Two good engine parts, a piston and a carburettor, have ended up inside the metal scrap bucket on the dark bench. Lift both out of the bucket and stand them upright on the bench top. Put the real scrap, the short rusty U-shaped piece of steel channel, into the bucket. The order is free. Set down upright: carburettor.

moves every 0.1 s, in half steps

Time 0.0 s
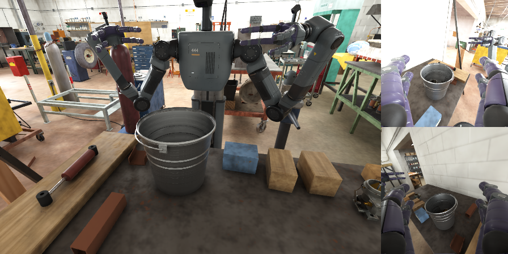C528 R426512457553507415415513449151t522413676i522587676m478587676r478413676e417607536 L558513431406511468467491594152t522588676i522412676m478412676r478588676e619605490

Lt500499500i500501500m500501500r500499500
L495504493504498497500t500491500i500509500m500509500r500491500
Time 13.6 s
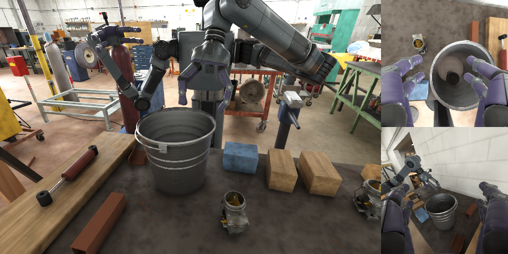C528 R426512457553507415415513448151t522413676i522587676m478587676r478413676e417607536 L505554385479591465404487524098t523559676i522441676m478441676r478559676e613538429

L445534580505508503500
L446532576503508504500
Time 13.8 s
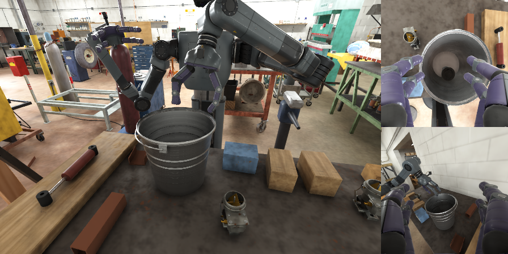C528 R426512457553507415415513448151t522413676i522587676m478587676r478413676e417607536 L499557394477592467405485526098t523559676i522441676m478441676r478559676e611539428

L451530569503508504500
L463522555503506504500
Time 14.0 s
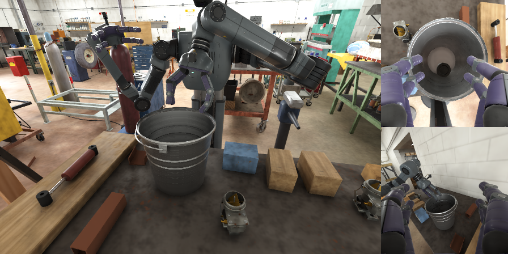C528 R426512457553507415415513448151t522413676i522587676m478587676r478413676e417607536 L494561402475591468405484529098t523559676i522441676m478441676r478559676e608541427

L474514537503504504500
L489508518
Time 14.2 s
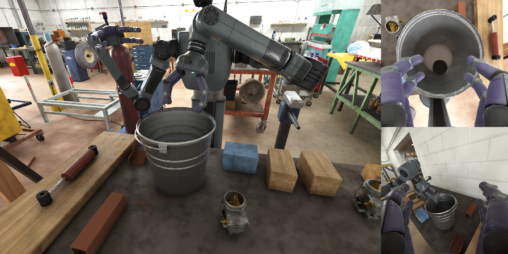C528 R426512457553507415415513448151t522413676i522587676m478587676r478413676e417607536 L490562407473591469406483530098t523559676i522441676m478441676r478559676e606542427

hold
hold
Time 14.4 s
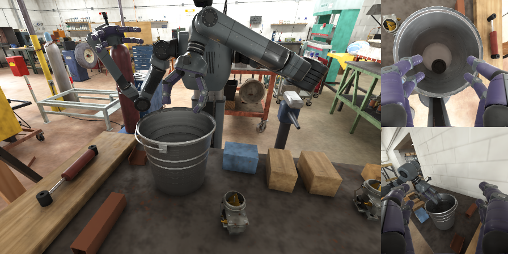C528 R426512457553507415415513448151t522413676i522587676m478587676r478413676e417607536 L490563407473591469406482530098t523559676i522441676m478441676r478559676e606542426

hold
L498520498505500495500
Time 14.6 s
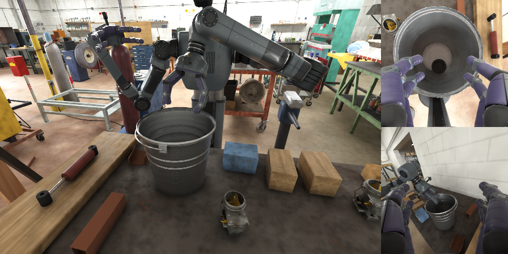C528 R426512457553507415415513448151t522413676i522587676m478587676r478413676e417607536 L490563407473591470406482530098t523559676i522441676m478441676r478559676e606542427

L494544499512498490500
L491568497520496485500
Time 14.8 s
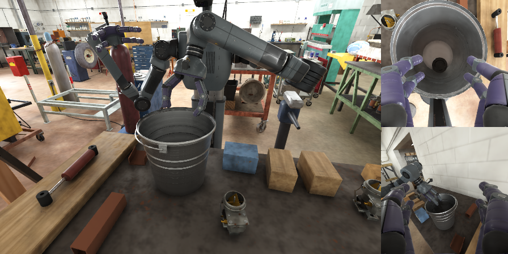C528 R426511458553507415415513448151t522413676i522587676m478587676r478413676e417607536 L490567407477594474405485529098t523559676i522441676m478441676r478559676e604544426

L491584495523496480500
L489596498527496477500e454534492
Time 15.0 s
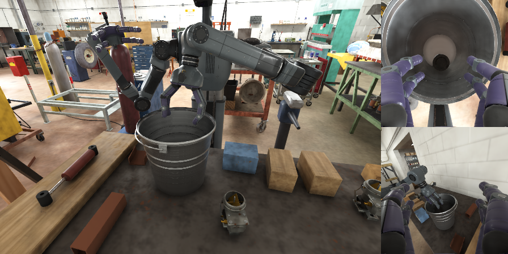C528 R426512457553507415415513449151t522413676i522587676m478587676r478413676e417607536 L489576407484597482404489526098t523559676i522441676m478441676r478559676e600546425

L489600498527496479500
L492602499521496482500
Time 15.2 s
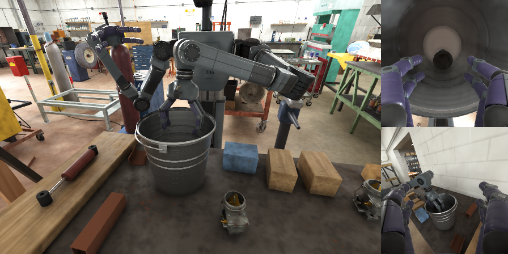C528 R426512457553507415415513449151t522413676i522587676m478587676r478413676e417607536 L488588407493599492403495524098t523559676i522441676m478441676r478559676e595550424

L496602501516496485500
L498600502509498492500
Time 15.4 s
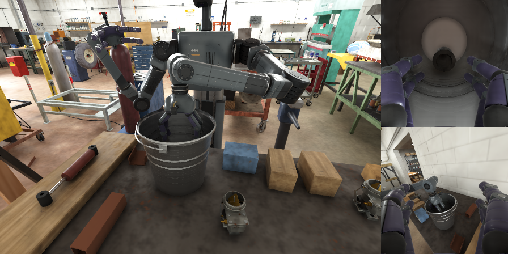C528 R426512457553507415415513449151t522413676i522587676m478587676r478413676e417607536 L488599408499600499402499522098t523559676i522441676m478441676r478559676e591554424

L500596502504500497500
L502582502
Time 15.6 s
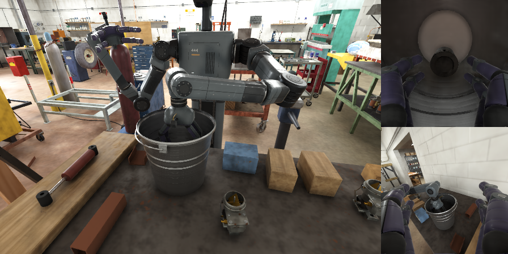C528 R426512457553507415415513448151t522413676i522587676m478587676r478413676e417607536 L488610408501600500402500522098t523559676i522441676m478441676r478559676e591557426

L503566504
L500550502
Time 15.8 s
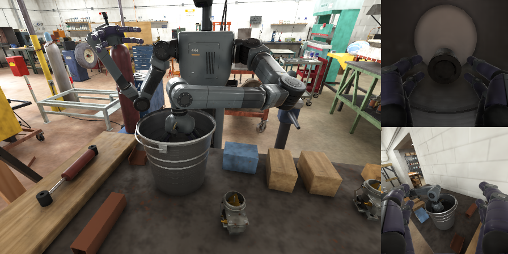C528 R426512457553507415415513448151t522413676i522587676m478587676r478413676e417607536 L488617408501600500402500522098t523559676i522441676m478441676r478559676e592560427

L500534502
L500516502
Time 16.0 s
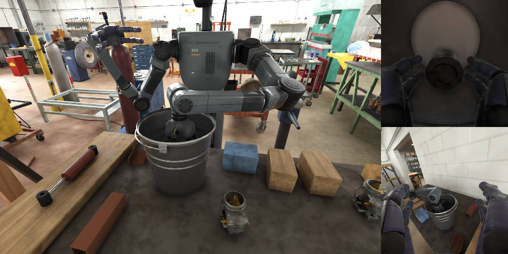C528 R426512457553507415415513448151t522413676i522587676m478587676r478413676e417607536 L488622408500600500402500522098t523559676i522441676m478441676r478559676e592561427

L502504500
hold
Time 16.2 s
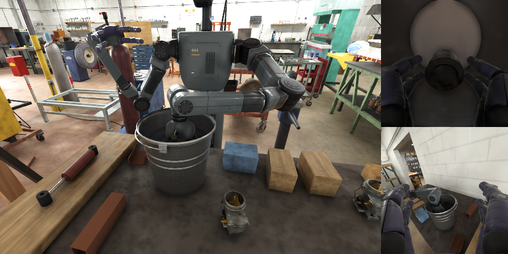C528 R426512457553507415415513448151t522413676i522587676m478587676r478413676e417607536 L488622408500600500402500522098t523559676i522441676m478441676r478559676e592562427

hold
L500500502t500496500i500504500m500504500r500496500
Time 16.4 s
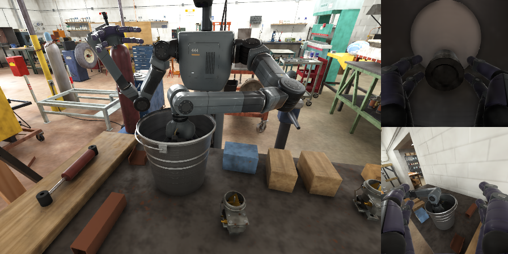C528 R426512457553507415415513448151t522413676i522587676m478587676r478413676e417607536 L488622408500600500402500522098t523558676i522441676m478441676r478559676e592562427

L501500504t500488500i500512500m500512500r500488500
L501500506i500512500
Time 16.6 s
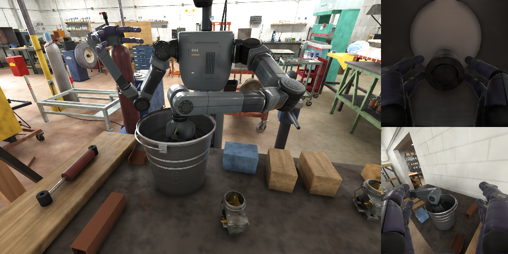C528 R426512457553507415415513448151t522413676i522587676m478587676r478413676e417607536 L488622409500600500402500522083t523551676i522448676m478448676r478552676e592562427

L501498506t500491500i500512500m500512500r500488500
Lt500489500i500512500m500506500r500501500
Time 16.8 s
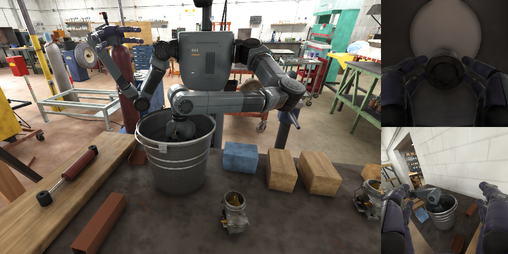C528 R426512457553507415415513448151t522413676i522587676m478587676r478413676e417607536 L488622409500600500402500522072t523546676i522455676m478451676r478549676e592562427

L503500504t500489500i500511500m500499500r500501500
L501500504t500495499i500509498m500512498r500488498
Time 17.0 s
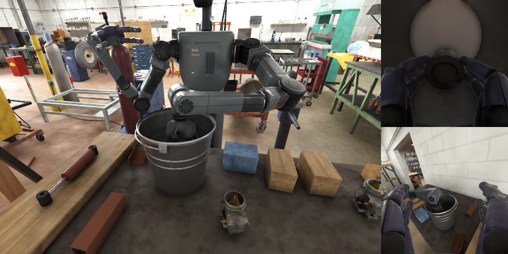C528 R426512457553507415415513448151t522413676i522587676m478587676r478413676e417607536 L488622409500600500402500522064t523542676i522459676m478451676r478551676e593562427

Lt499484496i500525493m500531493r500467493
Lt499471491i500542485m500548485r500451486
Lt499469490i500545483m500551483r500449484
Li500544484m500550484
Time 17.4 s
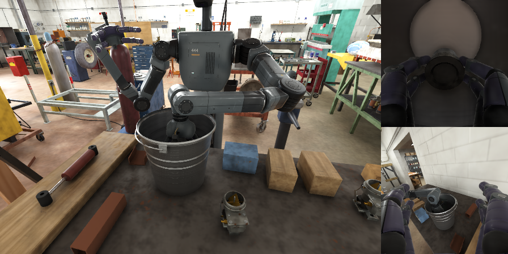C528 R426512457553507415415513448151t522413676i522587676m478587676r478413676e417607536 L488622410500600500402500522060t522540675i522461675m478453675r478548675e593562427

hold
L500496502
L500478500
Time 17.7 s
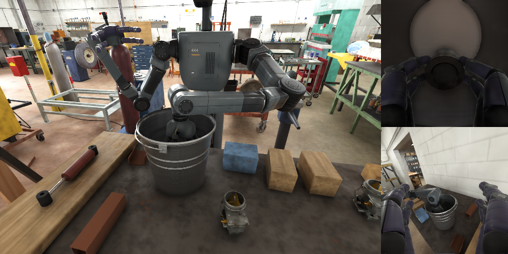C528 R426512457553507415415513448151t522413676i522587676m478587676r478413676e417607536 L488622410500600500402500522060t522540675i522461675m478453675r478548675e593562427

L500456498
L499424494
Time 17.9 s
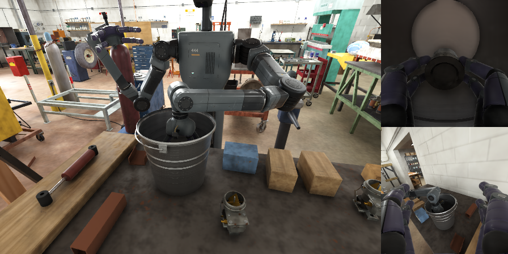C528 R426512457553507415415513448151t522413676i522587676m478587676r478413676e417607536 L488618409500600500402500522060t522540675i522461675m478453675r478548675e592560427

L499402492
L498388490496498503500
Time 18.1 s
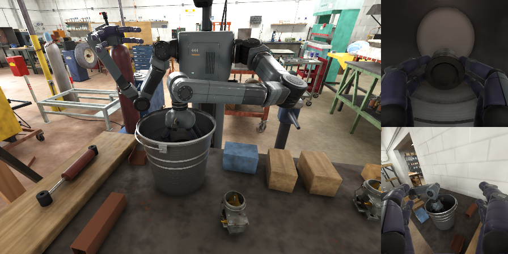C528 R426512457553507415415513448151t522413676i522587676m478587676r478413676e417607536 L488611409500600500402500522060t522540675i522461675m478453675r478548675e592556425

L498388490491498508500e503468491
L498388490488496512500e509470494
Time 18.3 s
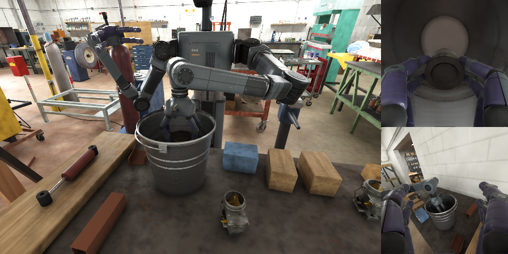C528 R425512457553507415415513448151t522413676i522587676m478587676r478413676e417607536 L488596407497600497402498521060t522540675i522461675m478453675r478548675e592553424

L501388492486494514500
L501388492484496515500
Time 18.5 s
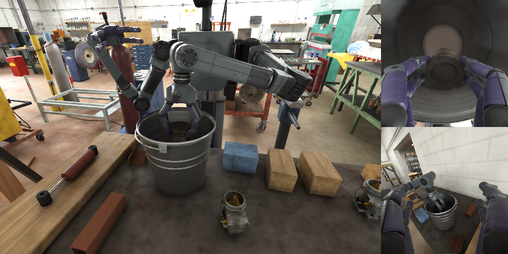C528 R426512457553507415415513448151t522413676i522587676m478587676r478413676e417607536 L487584406492599491402493519060t522540675i522461675m478453675r478548675e594549424

L504390489482496513500e521434494
L513392484482494513500e532432499
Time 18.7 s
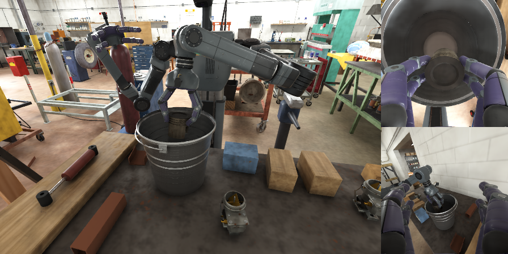C528 R426512457553507415415513448151t522413676i522587676m478587676r478413676e417607536 L487572404487598484402490518060t522540675i522461675m478453675r478548675e596543423

L527394479482492513500e539450506
L550410473484492511500
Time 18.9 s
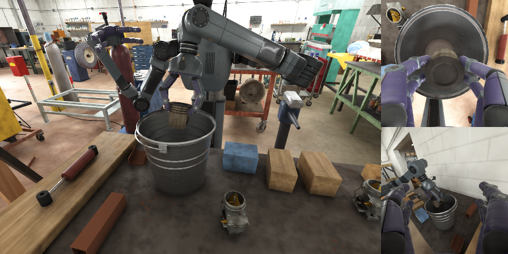C528 R425512457553507415415513448151t522413676i522587676m478587676r478413676e417607535 L490561402482596477402486516060t522540675i522461675m478453675r478548675e600537424

L571424466485492507500
L587448461488492502500
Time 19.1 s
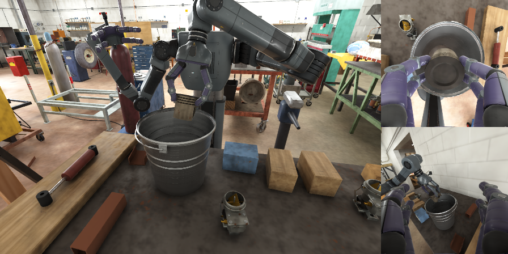C528 R426512457553507415415513448151t522413676i522587676m478587676r478413676e417607536 L497553398480594471402484514060t522540675i522461675m478453675r478548675e607534426

L592464458490492500500
L597482459491492497500
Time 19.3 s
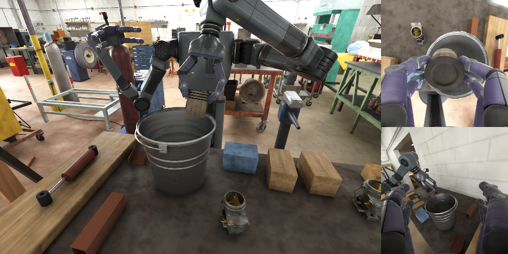C528 R426512457553507415415513448151t522413676i522587676m478587676r478413676e417607536 L507549393481592467402484512060t522540675i522461675m478453675r478548675e615533429

L599494459493492495500
L599510461497492494500
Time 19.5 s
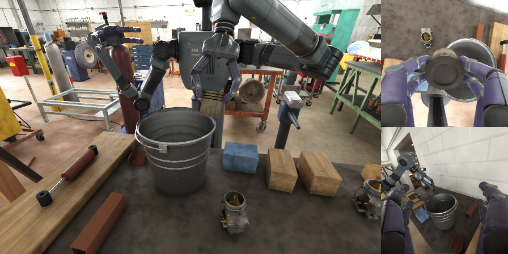C528 R426512457553507415415513448151t522413676i522587676m478587676r478413676e417607536 L518549388483592464401486510060t522540675i522461675m478453675r478548675e623533434

L595524462501492494500
L587544463505492493500
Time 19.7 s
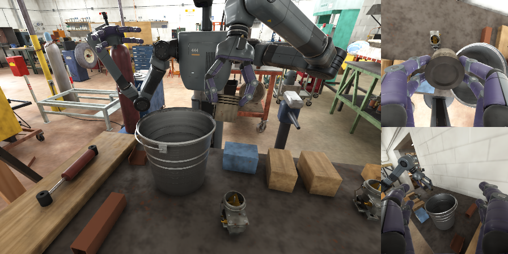C528 R426512457553507415415513448151t522413676i522587676m478587676r478413676e417607536 L529551384486592463401488507060t522540675i522461675m478453675r478548675e629534439

L576562467509492492500
L558580474513492492500
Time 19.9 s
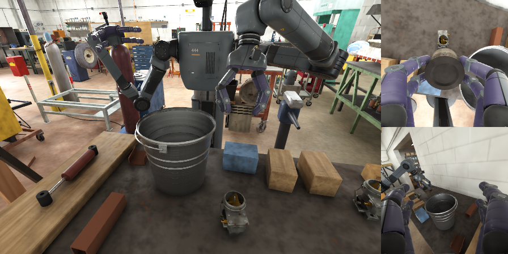C528 R426512457553507415415513448151t522413676i522587676m478587676r478413676e417607536 L537558380490593466401490504060t522540675i522461675m478453675r478548675e634536443

L541592481517492493500
L524600488519494493500
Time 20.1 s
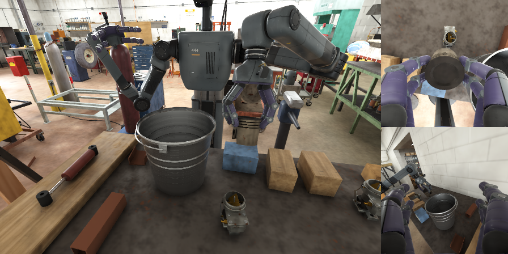C528 R426512457553507415415513448151t522413676i522587676m478587676r478413676e417607536 L542569378493596472400493500060t522540675i522461675m478453675r478548675e635538444

L513602492519494495500
L502604498521494494500
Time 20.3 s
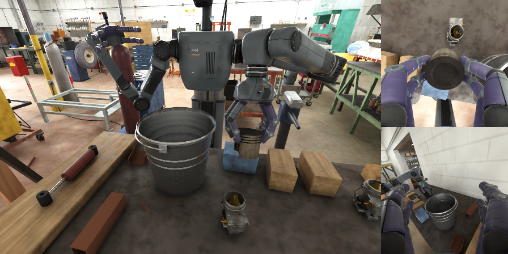C528 R426512457553507415415513448151t522413676i522587676m478587676r478413676e417607536 L544581377496598479400495498060t522540675i522461675m478453675r478548675e635542444

L496606501522496496500
L492604501522498496500
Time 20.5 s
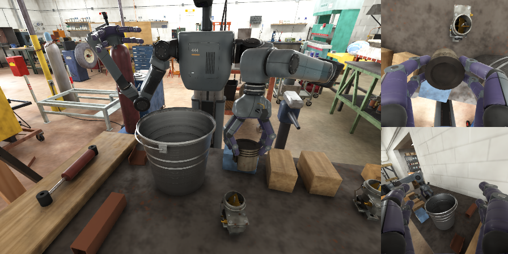C528 R426512457553507415415513448151t522413676i522587676m478587676r478413676e417607536 L544593377498599488400497496060t522540675i522461675m478453675r478548675e632545443

L492600501520496497500
L494590501514498498500
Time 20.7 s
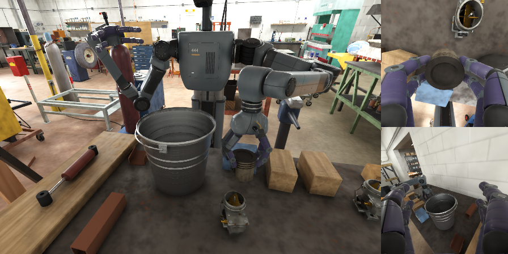C528 R426512457553507415415513449151t522413676i522587676m478587676r478413676e417607536 L543604377499600496400499494060t522540675i522461675m478453675r478548675e629549441

L496580503510498498500
L498562502
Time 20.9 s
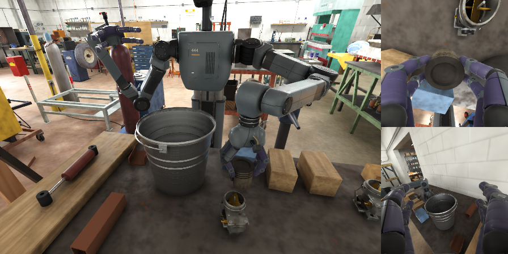C528 R426512457553507415415513449151t522413676i522587676m478587676r478413676e417607536 L543614377500600500400500494060t522540675i522461675m478453675r478548675e628552441

L498548502
L500532500
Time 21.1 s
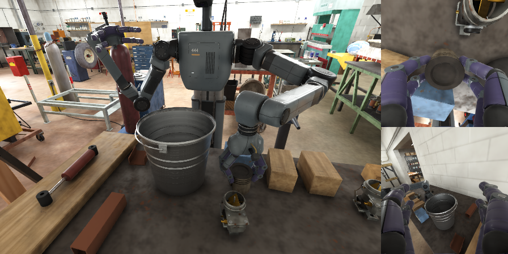C528 R426512457553507415415513448151t522413676i522587676m478587676r478413676e417607536 L542620377500600500400500493060t522540675i522461675m478453675r478548675e627554441

L500520500
L500508502
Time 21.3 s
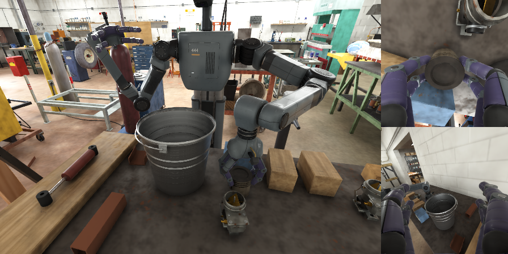C528 R426512457553507415415513448151t522413676i522587676m478587676r478413676e417607536 L542623377500600500400500493060t522540675i522461675m478453675r478548675e627555441

L500500502
hold
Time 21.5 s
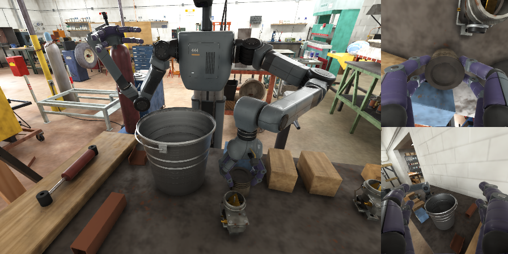C528 R426512457553507415415513448151t522413676i522587676m478587676r478413676e417607536 L542623377500600500400500493060t522540675i522461675m478453675r478548675e627555441

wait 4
L500494502
hold
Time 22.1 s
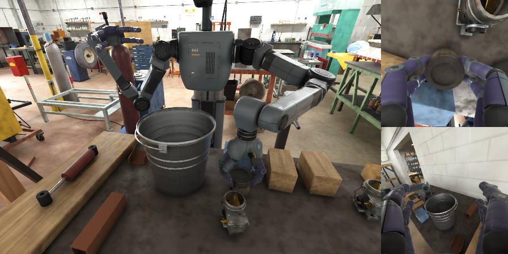C528 R426512457553507415415513448151t522413676i522587676m478587676r478413676e417607536 L542623377500600500400500493060t522540675i522461675m478453675r478548675e627555441

hold
hold
L500500500t500485496i500523494m500527495r500473495
